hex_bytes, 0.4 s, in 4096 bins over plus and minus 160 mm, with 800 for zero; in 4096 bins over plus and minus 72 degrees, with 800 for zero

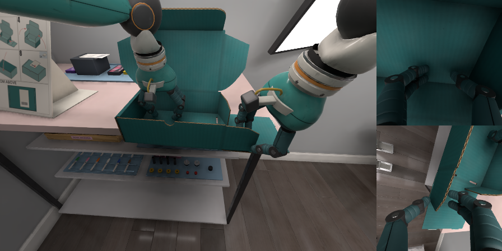R 134 208 228, -15 94 31, -26 -34 90, 34, tips 0 -26 146, 12 25 146, -12 25 147. L -66 225 348, 5 97 24, -100 3 7, 41, tips 0 30 146, 12 -27 146, -12 -29 147. Base. Head 0 38. Camera 1047, 0 62 79, 100 0 0

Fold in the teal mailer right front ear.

86284C83C7F97F77FDBA880080080080080080080080080080E806838800800800A4D8008008008007F380D800800800800800800800800
